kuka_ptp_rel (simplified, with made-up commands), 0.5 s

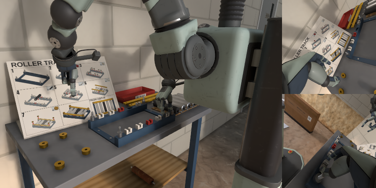R joints 110 34 50 132 20 -6 -85, 279 -25 52, -24 2 -97, 1 100 2, 15, tips 13 20 105, 12 57 105, 6 38 53, -8 36 47. L joints 170 19 -38 129 -27 -15 -56, 400 336 192, 0 -1 -100, -91 42 0, 29, tips 13 -11 104, 12 -67 105, 5 -37 62, -8 -34 55. Torso joints 713. Base. Camera -191 614 375, 67 -68 -29, -71 -71 2

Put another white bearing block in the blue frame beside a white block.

R: PTP_REL {A1 1.76, A2 -0.06, A3 0.88, A4 0.84, A5 0.38, A6 -0.73, A7 1.99}
R: GRIP(29.5)
R: SET_thumb({thumb_x -0.3, thumb_y -12.7, thumb_z 0.1})
R: SET_index({index_x -0.2, index_y 11.3, index_z 0.3})
R: SET_middle({middle_x 0.0, middle_y 0.0, middle_z 5.1})
R: SET_ring({ring_x 0.0, ring_y -1.0, ring_z 4.1})
L: PTP_REL {A1 0.06, A2 -0.03, A3 -0.03, A4 0.06, A5 0.00, A6 0.01, A7 -0.02}
